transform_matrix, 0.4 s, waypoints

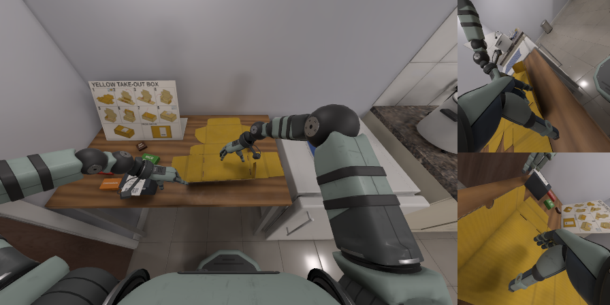R 546 -17 55, -3 0 -100, 12 99 0, 81, tips 13 -11 103, 18 89 104, 3 90 105, -11 90 102. L 396 211 89, 2 -11 -99, -15 98 -11, 60, tips 13 11 103, 13 -88 104, 5 -37 62, -9 -33 56. Base. Head 0 52. Camera 131 2 632, 62 0 -79, 0 -100 0
right matrix: -0.992 0.119 -0.033 0.546 0.119 0.993 0.003 -0.017 0.033 -0.001 -0.999 0.055; gripper: 0.081; thumb: 0.013 -0.011 0.103; index: 0.018 0.089 0.104; middle: 0.003 0.090 0.105; ring: -0.011 0.090 0.102
left matrix: -0.989 -0.146 0.021 0.396 -0.148 0.983 -0.107 0.211 -0.005 -0.109 -0.994 0.089; gripper: 0.060; thumb: 0.013 0.011 0.103; index: 0.013 -0.088 0.104; middle: 0.005 -0.037 0.062; ring: -0.009 -0.033 0.056
base: 0.000 0.000 0.000
head: -0.001 0.900

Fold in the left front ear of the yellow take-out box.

right matrix: -0.991 0.129 -0.030 0.546 0.129 0.992 0.005 -0.017 0.030 0.002 -1.000 0.035; thumb: 0.013 -0.011 0.104
left matrix: -0.989 -0.146 0.021 0.396 -0.148 0.983 -0.107 0.211 -0.005 -0.109 -0.994 0.090; gripper: 0.061; thumb: 0.013 0.010 0.103; index: 0.014 -0.089 0.104; middle: 0.006 -0.036 0.063
base: 0.000 0.000 0.001
head: -0.002 0.897
